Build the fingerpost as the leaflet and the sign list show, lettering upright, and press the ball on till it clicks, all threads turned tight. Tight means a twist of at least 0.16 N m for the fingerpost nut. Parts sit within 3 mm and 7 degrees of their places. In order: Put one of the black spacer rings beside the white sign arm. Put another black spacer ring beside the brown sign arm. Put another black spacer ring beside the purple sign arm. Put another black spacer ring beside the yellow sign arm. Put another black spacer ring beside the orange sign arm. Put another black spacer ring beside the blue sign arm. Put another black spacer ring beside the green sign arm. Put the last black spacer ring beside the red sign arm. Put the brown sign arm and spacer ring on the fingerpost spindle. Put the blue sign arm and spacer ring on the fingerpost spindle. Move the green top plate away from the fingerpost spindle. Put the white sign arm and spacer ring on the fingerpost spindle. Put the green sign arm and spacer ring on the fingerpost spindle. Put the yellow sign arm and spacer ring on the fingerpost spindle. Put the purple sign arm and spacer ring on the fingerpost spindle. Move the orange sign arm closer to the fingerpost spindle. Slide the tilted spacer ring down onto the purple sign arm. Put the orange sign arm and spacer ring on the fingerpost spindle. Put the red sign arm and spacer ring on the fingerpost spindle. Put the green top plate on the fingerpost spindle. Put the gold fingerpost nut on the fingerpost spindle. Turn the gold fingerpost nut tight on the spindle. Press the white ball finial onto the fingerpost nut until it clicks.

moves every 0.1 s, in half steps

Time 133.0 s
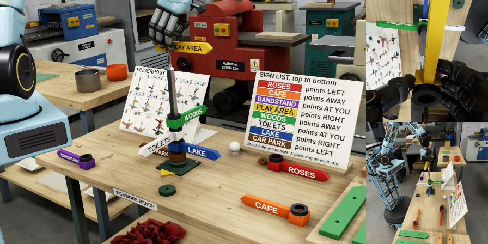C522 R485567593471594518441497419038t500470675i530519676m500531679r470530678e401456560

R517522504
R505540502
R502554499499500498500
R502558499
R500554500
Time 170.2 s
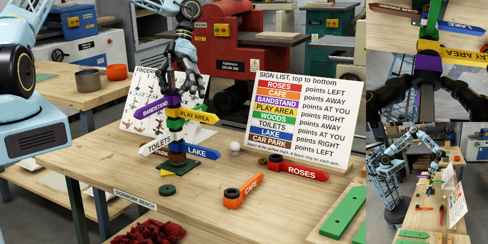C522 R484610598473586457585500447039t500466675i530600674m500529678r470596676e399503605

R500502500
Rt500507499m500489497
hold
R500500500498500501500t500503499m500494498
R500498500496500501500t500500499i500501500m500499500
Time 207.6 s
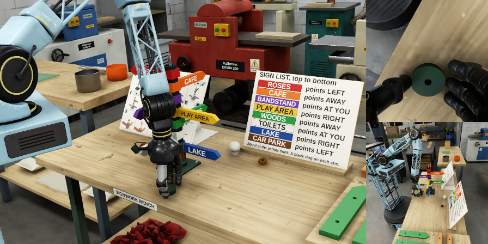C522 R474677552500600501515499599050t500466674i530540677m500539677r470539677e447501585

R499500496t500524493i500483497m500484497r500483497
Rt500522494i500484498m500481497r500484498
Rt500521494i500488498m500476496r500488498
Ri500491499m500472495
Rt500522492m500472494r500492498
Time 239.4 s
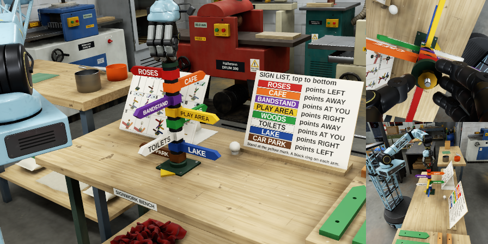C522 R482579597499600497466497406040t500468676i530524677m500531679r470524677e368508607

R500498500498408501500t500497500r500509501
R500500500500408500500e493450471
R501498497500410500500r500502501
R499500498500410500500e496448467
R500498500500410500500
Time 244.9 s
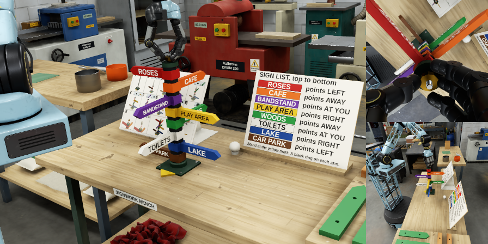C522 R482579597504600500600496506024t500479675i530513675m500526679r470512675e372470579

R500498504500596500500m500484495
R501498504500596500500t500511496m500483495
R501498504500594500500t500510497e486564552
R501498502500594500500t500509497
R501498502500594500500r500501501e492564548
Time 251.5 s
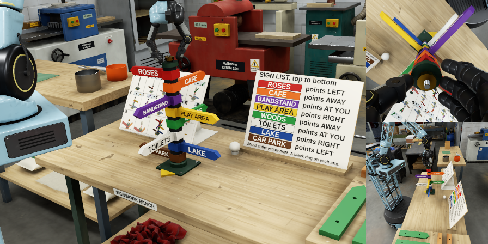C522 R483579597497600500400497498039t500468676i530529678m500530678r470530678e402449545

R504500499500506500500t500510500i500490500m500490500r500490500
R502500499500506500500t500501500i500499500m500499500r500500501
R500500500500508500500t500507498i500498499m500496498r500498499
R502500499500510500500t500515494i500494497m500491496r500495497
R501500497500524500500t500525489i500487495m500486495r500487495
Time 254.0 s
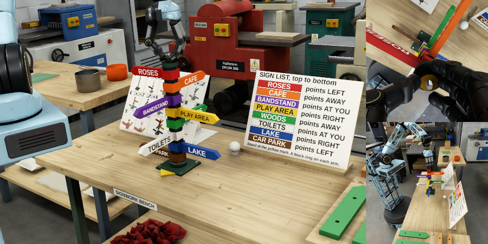C522 R482579597503600499597497474025t500479675i530513676m500526679r470514675e370476585

R501498502500594500500
R501498502500594500500t500510497e487564550
R501498502502594499500t500509497
R500498500500594500500e495562543
R500498500500592500500t500508498m500485496
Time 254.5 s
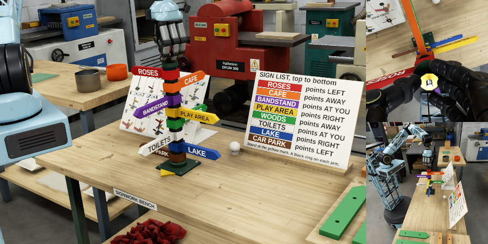C522 R482579598502600497543496410024t500479675i530513676m500527679r470514675e367493598

R500500500500590500500i500501500m500483495r500501501e503558537
R500498500502590499500t500507498m500485496
R500500500500590500500t500506498m500486496e508554531
R500500500501590502500t500505498i500502500m500487496r500501500
R499500498501590502500r500502501e512550525
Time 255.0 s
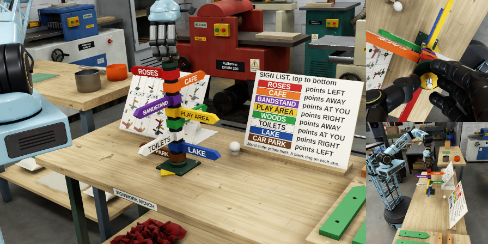C522 R483579598499600497462496407025t500478676i530514676m500526680r470515676e368507606

R499500498502590499500t500504499
R498500501500590500500t500506498m500486495e510548522
R497500499501590502500t500508497r500499499
R500500500501574502500t500509497r500499499e510536515
R499500498500538500500i500499500
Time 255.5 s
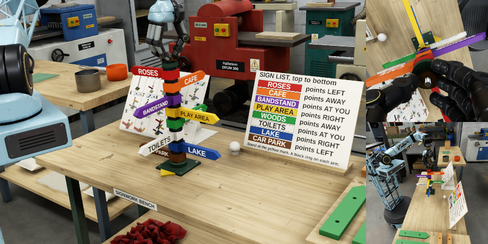C522 R483579597497600498410496457025t500476676i530515676m500524679r470516676e370519611

R500500500500510500500t500511497r500499500
Rt500511496m500487496
Ri500499500
R497500499t500506498m500493498
R495500498500496500500t500501500i500501500m500499500
R495500498500486500500t500499500m500501500r500501500
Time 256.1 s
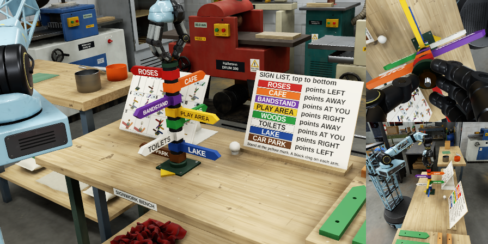C522 R483579597497600498409497458026t500476676i530514676m500524679r470515676e370519612

R496500500500464500500i500502500r500502500
R497500499500442500500t500500499i500502500m500502500r500503500e494474489
R499500498498424501500i500502500m500502500
R499500498498414501500t500497499i500505500m500505500r500505500
R497500499500408500500t500493499i500512501m500507499r500510501e491450476
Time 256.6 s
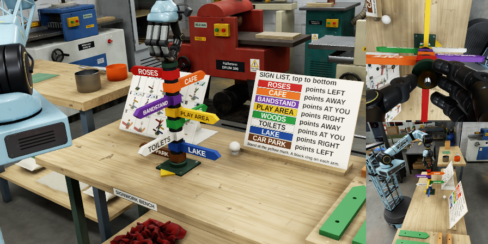C522 R483579597498600497443496418031t500473676i530517676m500527679r470518676e369511608

R499498498500408500500t500492499i500513501r500512501
R500498500500408500500t500495500m500503499r500510501e493452475
R500498500498408501500i500506501m500500499r500506501
R501500497498408501500m500499500e494446468
R499500498500408500500e495446465
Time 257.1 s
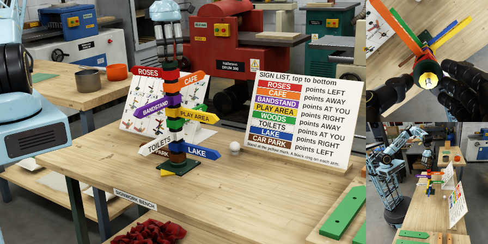C522 R482579597500600496525496403042t500466676i530530678m500531678r470530678e367498601

R499500498500408500500
R500498500499408498500e500442460
R500498500500408500500e503442458
R501498497500408500500
R501500497500406500500e513440450
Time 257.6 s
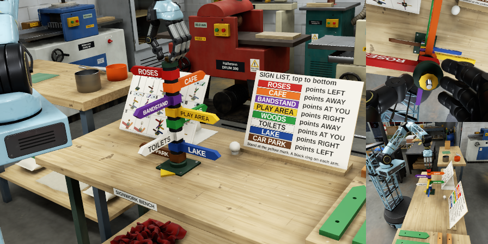C522 R482579597503600498589497455042t500466676i530531678m500531678r470531678e369482590

R499500498500404500500
R500500500500402500500e522440445
R502498499500404500500
R501498497500428500500
R499498498500466500500
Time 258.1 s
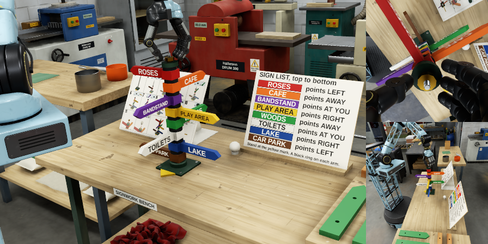C522 R483579597503600501593497535042t500466676i530531678m500531678r470531678e375467576

R498500501
hold
hold
R499500496t500503500i500496500m500496500r500497500
R495500498500504500500t500507500i500493500m500493500r500493500
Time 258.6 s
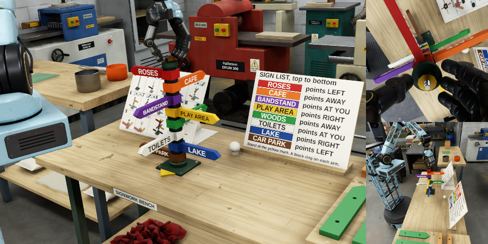C522 R482579597503600501592497539041t500467676i530530678m500531678r470530678e375466575

R495500498500506500500t500510500i500490500m500490500r500490500e490506508
R497500499500506500500t500511500i500489500m500489500r500488500
R500502500500508500500t500511500i500494500m500500499r500490500
R499500498500510500500t500504498i500499499m500496498r500500499
R497500499500524500500t500512494i500497497m500490496r500498497
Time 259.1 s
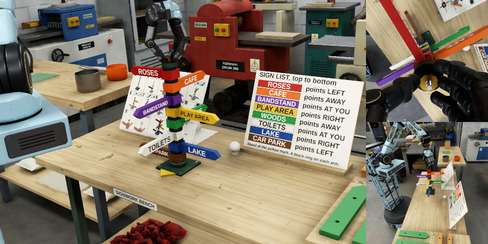C522 R482579597503600501595497532027t500477676i530519678m500528679r470517678e374468577

R498500501500542500500t500520489i500491495m500483494r500494495
R499500503500560500500t500521490m500481494r500491496e479540540
R501498502500574500500t500521491i500491498m500478494r500491498
R501500504500574500500t500519492m500477493
R503500503500562500500i500496500m500475493e486544537
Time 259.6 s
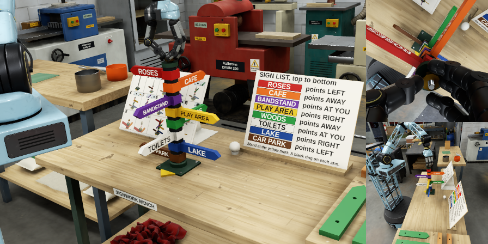C522 R481579597503600499598497479023t500483673i530509673m500529679r470509673e369477586

R504500500500552500500i500497500m500473492r500497500
R503502501500550500500t500517493i500497499m500472491
R503504501500550500500m500471490r500497499e494536528
R500506500500548500500t500514494i500498499m500477492
R500508500499548498500t500513495i500499500m500478493r500499500
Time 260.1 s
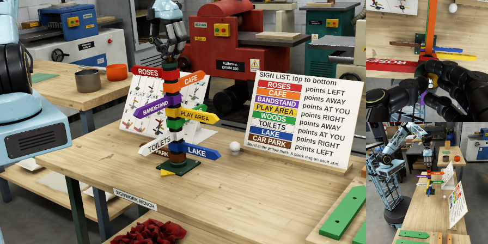C522 R482578598502600498578497437014t500490670i530505673m500527680r470506673e367486593

R500508500500550500500t500511496i500500501r500501501e495538527
R500508500500550500500t500510496i500501501m500479493e496540529
R500508500498550501500t500508497i500502501m500479494r500502501e499538526
R499508498498548501500t500506497i500503501m500481494r500503501e500536523
R499508498500548500500t500505498e500536523
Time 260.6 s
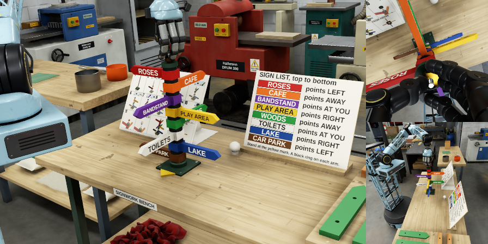C522 R482578598502600497542497409014t500491671i530506674m500528680r470507674e367495599

R499508498500550500500t500504498i500503501m500482494r500503501
R497508499498550501500t500503499m500482495
R497508499498550501500i500502501
R497508499500550500500t500505499i500501501e503534518
R498510501501548502500e505536519
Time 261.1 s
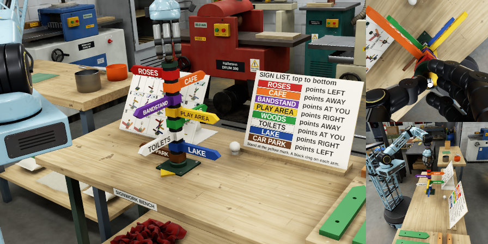C522 R483578598501600497498497400014t500489671i530509675m500526680r470510675e367502604

R498510501499548503500t500508497i500498500m500482495r500498500e507534519
R498510501499550503500e506532517
R496510501501550502500e506530515
R496510501501548502500t500506498e506530515
R496510501499548503500m500483495r500501500
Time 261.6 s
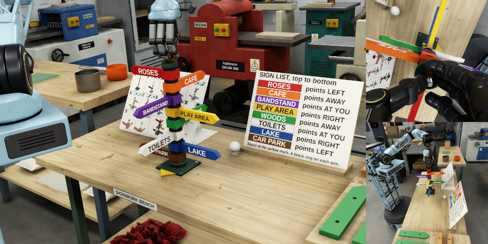C522 R484578598499600498455497411014t500489672i530508675m500526680r470508675e369510608

R496510501498550501500t500505499i500501501m500484496r500501501
R498510501501550502500t500505499m500485496r500502501
R498512501501550502500t500504499i500502501e508530514
R500512500501550502500m500488497e508532514
R501512497498538501500t500503499i500502500m500489497r500502501
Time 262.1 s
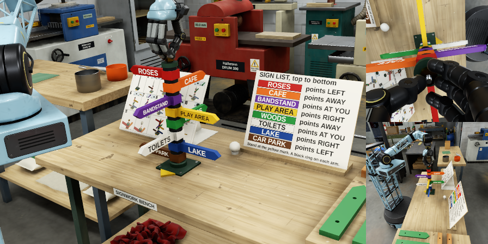C522 R483577598498600498420497439011t500488673i530509676m500522679r470509676e370516611

Rt500499500i500503501m500492498r500503501
Rt500497501i500504501m500493498r500504501
R503514497501502502500r500503501
Rm500494499
R503512497
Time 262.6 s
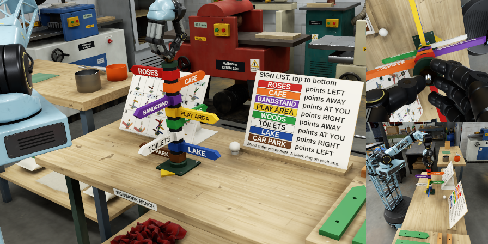C522 R483577598497600499416497446011t500487673i530513677m500521678r470513677e370517611

R500512496498498501500t500499501m500497500
R498512494498496501500t500501500i500499500m500500499
R498512494t500499500i500500499m500501500
Ri500501500r500501500
Rt500499500i500502500m500502500r500502500
Rt500498500i500503500m500503500
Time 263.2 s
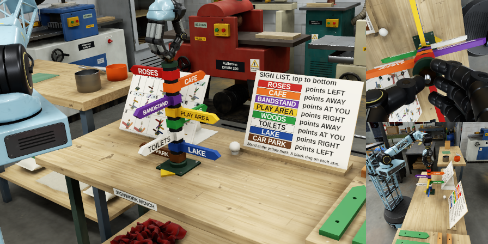C522 R483577598498600498417497445013t500485672i530514677m500522678r470514677e370517611

R500510496499484503500t500493501i500507500m500507500r500506500
R500510496498462501500t500485503i500512501m500510500r500511501e498486494
R499510496498438501500t500477504i500514501m500510500r500515501e494476489
R499508498498420501500t500474505i500511501m500506500e492466484
R500508500499412503500t500476504i500507501m500501500e497458480
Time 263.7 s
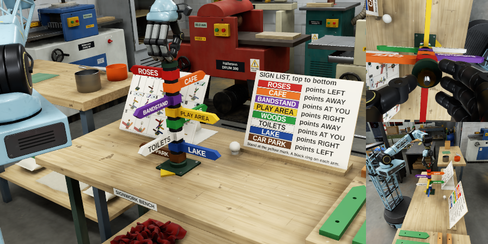C522 R483579597498600497445497417041t500468675i530528678m500533678r470528678e368512608

R499500498498410501500t500494502e493452477
R499498498500410500500t500504500m500498500
R500498500500410500500r500501500e493448471
R502498499500410500500t500506499
R500500500500410500500e494450468
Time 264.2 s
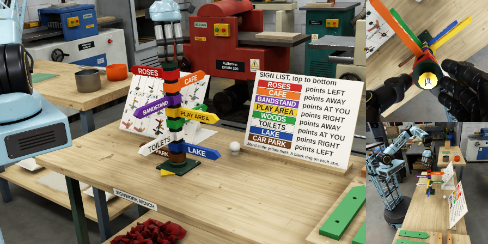C522 R483579597500600497525497403043t500465676i530531678m500531678r470531678e367498601

R499500498500410500500t500502500
R499500498499412498500e499448464
R500498500499434498500
R500500500500468500500
hold
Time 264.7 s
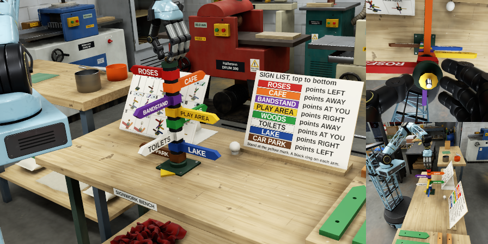C522 R482579597503600498578497437041t500466676i530531678m500531678r470531678e368486593

R502500499
hold
hold
R498502501500502500500t500502500i500498500m500498500r500498500
R495502504500504500500t500506500i500494500m500494500r500494500
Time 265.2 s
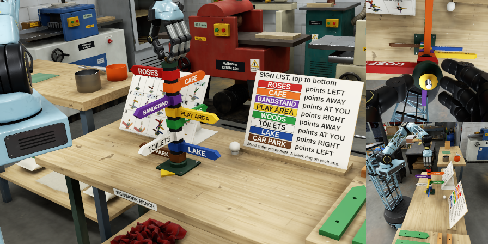C522 R482579597502600498577497437041t500467676i530531678m500531678r470531678e368486593

R495500504500506500500t500509500i500491500m500491500r500491500
R498500501500508500500t500511500i500489500m500499500r500489500
R500502500500510500500t500512500i500489500r500488500
R498502501500514500500t500504498i500499499m500494498r500499499
R499500503500528500500t500510495i500497498m500488497r500497498e496524517
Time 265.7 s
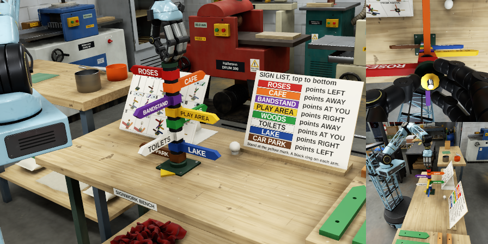C522 R482579598502600498572497430029t500478676i530518678m500530679r470518678e367488594

R501500502500542500500t500518490i500493496m500482495r500494496
R501500502500548500500t500521490i500491496m500480494r500491496
R500500500500550500500t500521490i500489496m500477493r500490496
R501502497500550500500t500516493m500475493r500493498e500534523
R502506499500550500500t500511496i500496499m500479494
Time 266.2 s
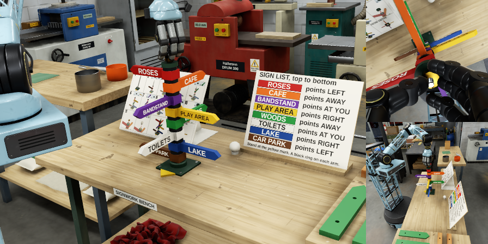C522 R482578598501600497537496407013t500490670i530508673m500527678r470509673e366496600

R503506501500550500500t500513495i500497500r500497500
R502506499500548500500m500480494e505534519
R502508499500538500500t500514493i500497500m500479494r500498500
R501500502500494500500t500513494i500498500m500480495
Rt500510496i500501501m500483496r500501501
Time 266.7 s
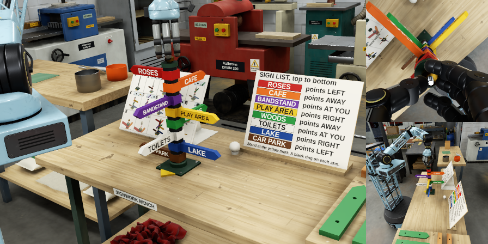C522 R482577598501600496509496401009t500491671i530504673m500523677r470506673e367501603

Rt500508497i500503501m500486497r500502501
R502506499t500508496i500502501m500486496
Rt500509496m500485496
hold
R502504499t500502498i500505501m500490497r500505501
R500500500t500488502i500516503m500501499r500515503
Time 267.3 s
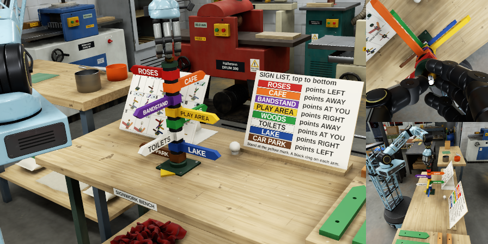C522 R482577598501600496513496401008t500491672i530507674m500522678r470508674e366500602

Rt500477504i500523504m500509500r500523504
Rt500475505i500521503m500511500r500520503
Rt500482503
Rm500504500
R502500495498498501500
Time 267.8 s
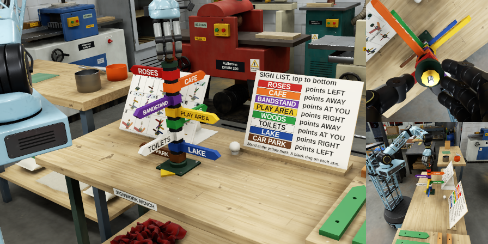C522 R482577598501600496514496401042t500467676i530531678m500532678r470531678e366499602

R502500493498494501500t500499500
R502500493498476501500
R500502496500454500500e497476486
R499502498499434498500
R500504500499418498500
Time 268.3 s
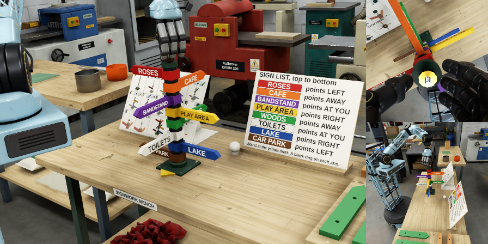C522 R483577597502600496543495410043t500466676i530532678m500532678r470531678e366494599

R499506498498410501500e502444461
R501506497498408501500
R502506499500406500500e508440454
R500504500500406500500
R499504498500406500500e518438446
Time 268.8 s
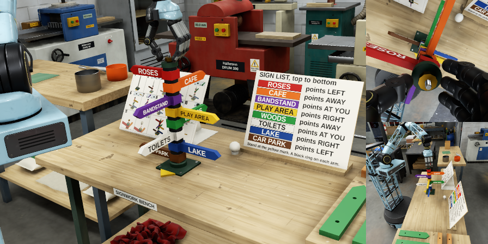C522 R482579597505600498596495473043t500466676i530532678m500532678r470531678e369478587

R499502498500406500500
R501500497500406500500e527440441
R501500497500404500500
R502500499500402500500e537448439
R500498500500402500500
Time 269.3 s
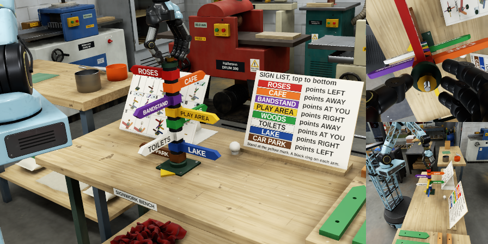C522 R483580597504600503582495558043t500466676i530532678m500532678r470531678e377463571

R499500498500402500500e543456443
R501500497500414500500
R502500499500450500500
hold
hold
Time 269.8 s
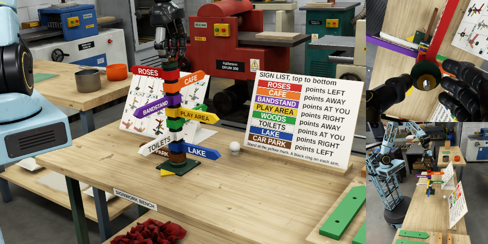C522 R483579597502600505536495593043t500466676i530532678m500532678r470531678e385455561

hold
R500502496t500502500i500497500m500497500r500498500
R500504494502502499500t500506500i500494500m500494500r500495500
R499502496504502499500t500509500i500491500m500491500r500491500
R499500496t500511500i500489500m500489500r500489500
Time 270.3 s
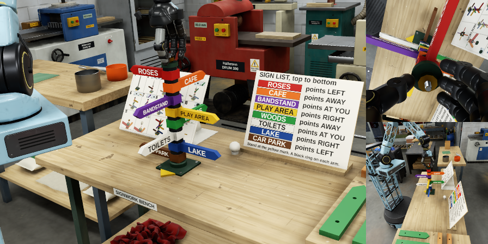C522 R482580597502600506537493593034t500470676i530527678m500527678r470527678e385455560

R499502496504502499500t500512500i500488500m500488500r500489500
R499502496t500502499i500500499m500498499r500501500
R499502496502502499500t500508496i500499498m500494497r500499498
R499504498t500517491i500495496m500486494r500495496
R499502498500502500500t500523489i500490496m500482494r500489496
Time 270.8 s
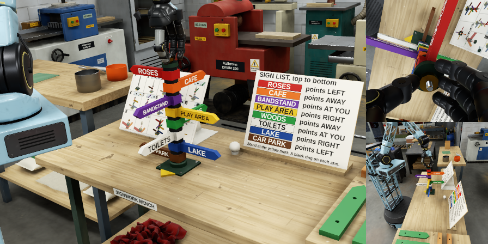C522 R482580596503600508538491592026t500478674i530519676m500527679r470520676e385454559

R500500500500504500500m500482494r500491497
R500500500500506500500t500521491i500493498m500479493r500493498
R501500502500506500500t500521491i500495499m500477493r500496499
R501500502500510500500
R501500502500514500500t500521491r500498500e489510515
